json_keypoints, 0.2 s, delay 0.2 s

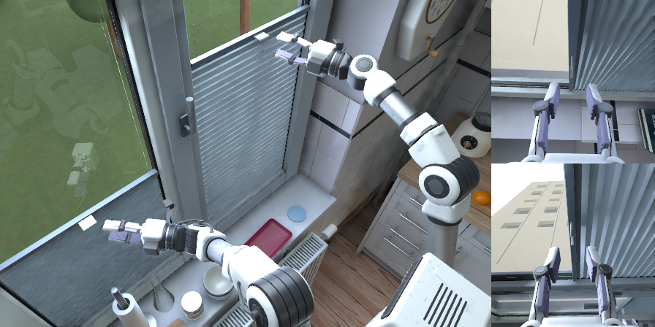R 723 -239 1661, 93 37 0, 0 0 -100, 38. L 668 336 1380, 68 73 0, 0 0 -100, 39. Camera 123 361 2169, 50 -41 -76, -61 -79 2
{"right": {"points": [611.7, -283.5, 1660.8, 723.1, -239.1, 1690.1, 723.2, -239.0, 1632.0]}, "left": {"points": [585.6, 248.7, 1379.9, 667.8, 336.2, 1350.6, 667.7, 336.2, 1409.4]}}

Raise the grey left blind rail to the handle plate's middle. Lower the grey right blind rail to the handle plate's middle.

{"right": {"points": [628.2, -280.0, 1660.2, 740.1, -236.6, 1689.4, 740.1, -236.4, 1631.3]}, "left": {"points": [598.8, 259.8, 1381.7, 681.7, 346.6, 1352.5, 681.7, 346.6, 1411.3]}}
